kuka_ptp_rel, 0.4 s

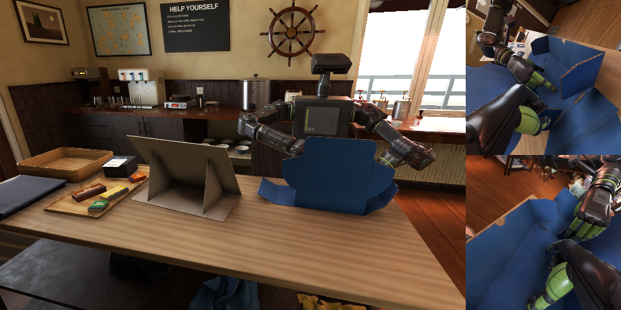R joints 87 25 -97 84 110 -51 -39, 487 3 12, 1 -1 -100, 2 100 -1, 73, tips 14 -12 122, 15 109 122, 6 44 75, -10 40 66, -21 39 59. L joints 54 37 -42 94 84 -77 -60, 522 131 51, 32 -6 -95, 7 100 -4, 0, tips 16 -39 123, 22 -52 126, 4 -50 125, -13 -48 122, -27 -49 109. Torso joints 331. Base. Camera 1386 -122 518, -90 -25 -36, -26 97 -1

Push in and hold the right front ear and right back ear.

R: PTP_REL {A1 8.54, A2 0.24, A3 2.50, A4 1.31, A5 3.42, A6 -5.56, A7 5.81}
R: GRIP(67.5)
R: SET_thumb({thumb_x -0.6, thumb_y -2.6, thumb_z -0.2})
R: SET_index({index_x 1.0, index_y 1.7, index_z -0.3})
L: PTP_REL {A1 0.02, A2 0.18, A3 0.10, A4 0.45, A5 0.04, A6 -0.08, A7 0.29}
L: SET_thumb({thumb_x -0.7, thumb_y 1.4, thumb_z 0.9})
L: SET_index({index_x 0.3, index_y 1.5, index_z -1.3})
SET_torso({t1 -1.0})
